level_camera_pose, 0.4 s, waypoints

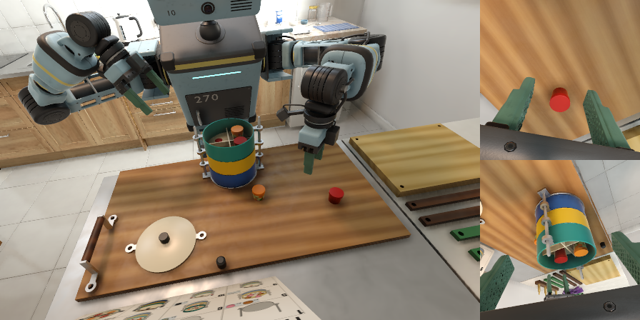R -254 271 588, 52 85 -8, 14 0 99, 110. L 163 408 444, 3 100 -2, 58 0 81, 56. Base. Camera 1410, -5 66 75, 100 7 0
R436568397552585492514500599110 L541602361503600498558500581056 B500500500

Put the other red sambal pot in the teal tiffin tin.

L557617354500600500558500582056
